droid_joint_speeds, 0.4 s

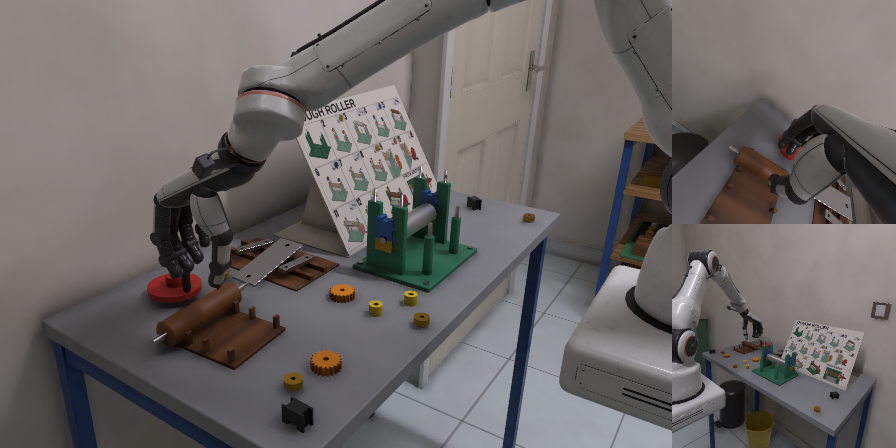R joints -34 30 91 -45 35 48, 677 357 98, 0 0 -100, 100 7 0, 50, tips 21 31 176, 30 102 178, 6 102 178, -18 103 172, -39 106 155. Torso joints 483. Base. Camera 51 881 496, 54 -76 -38, -81 -58 1

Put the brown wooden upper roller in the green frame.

[-0.04, 0.10, 0.00, -0.11, -0.07, 0.19, 0.64, 0.000, 0.000, 0.000, 0.000, 0.000, 0.000, 0.000, 0.000, 0.000, 0.000, 0.000, 0.000, 0.000, 0.000, 0.000, 0.000, 0.000, 0.000, 0.000]
